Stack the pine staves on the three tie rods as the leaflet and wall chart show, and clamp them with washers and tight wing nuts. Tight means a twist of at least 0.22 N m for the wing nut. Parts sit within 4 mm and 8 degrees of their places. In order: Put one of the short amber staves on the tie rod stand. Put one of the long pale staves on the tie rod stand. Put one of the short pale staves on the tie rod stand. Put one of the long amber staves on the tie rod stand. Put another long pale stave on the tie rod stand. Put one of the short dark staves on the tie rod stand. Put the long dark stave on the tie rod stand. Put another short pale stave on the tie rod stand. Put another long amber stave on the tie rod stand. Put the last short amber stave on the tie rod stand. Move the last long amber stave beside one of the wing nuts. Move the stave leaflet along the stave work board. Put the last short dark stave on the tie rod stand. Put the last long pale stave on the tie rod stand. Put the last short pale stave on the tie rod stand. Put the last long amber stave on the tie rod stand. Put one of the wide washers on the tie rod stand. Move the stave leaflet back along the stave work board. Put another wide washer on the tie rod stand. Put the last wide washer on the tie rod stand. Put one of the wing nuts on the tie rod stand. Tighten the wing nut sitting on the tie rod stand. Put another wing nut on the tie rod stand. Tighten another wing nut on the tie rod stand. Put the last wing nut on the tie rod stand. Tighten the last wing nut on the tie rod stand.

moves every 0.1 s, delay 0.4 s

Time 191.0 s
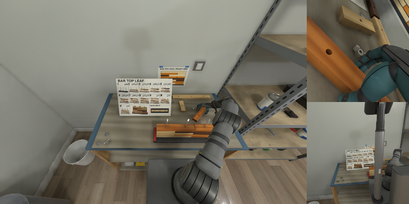C547 R603672381500600501427499569054t513506604i518572606m504572605e580596308 E500547

R478435509
R477434510
R477434510500501501500
R478434510500506501500
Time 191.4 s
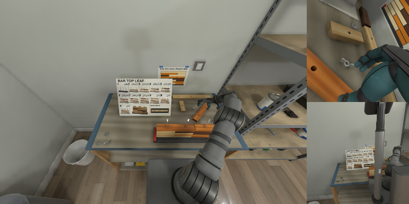C547 R600655383500600501428499569056t513505604i518573606m504574605e576586306 E500547

R478434510500513501500
R477434510500518500500
R477436509500519500500
R480443508500515500500
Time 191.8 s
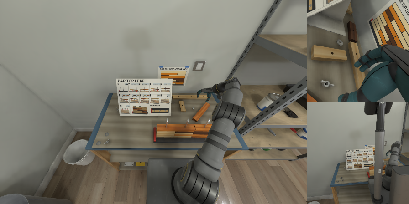C547 R593635386500600501428499569056t513505604i518573606m504574605e571580305 E500547

R484453507501510501500
R490470505501505501500
hold
hold
